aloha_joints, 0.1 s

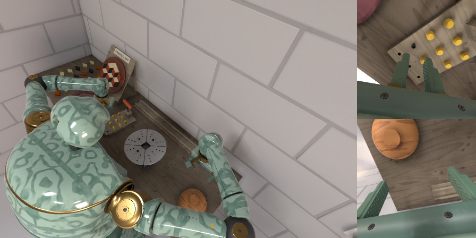R joints 130 71 -110 124 138 -111 95, 409 -319 192, 0 0 -100, 13 99 0, 99. L joints 86 71 -81 121 118 -107 -67, 420 326 85, -1 0 -100, 49 -87 0, 24. Torso joints 257. Base. Camera -29 -420 992, 58 33 -75, 59 -80 10
[1.505, 1.243, -1.412, 2.120, 2.055, -1.872, -1.165, 0.22, 2.276, 1.235, -1.924, 2.158, 2.410, -1.938, 1.652, 0.90, 0.257, 0.000, 0.000, 0.000]

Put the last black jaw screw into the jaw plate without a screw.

[1.438, 1.259, -1.416, 2.105, 1.959, -1.789, -1.192, 0.22, 2.277, 1.235, -1.924, 2.159, 2.410, -1.939, 1.653, 0.90, 0.257, 0.000, 0.000, 0.000]
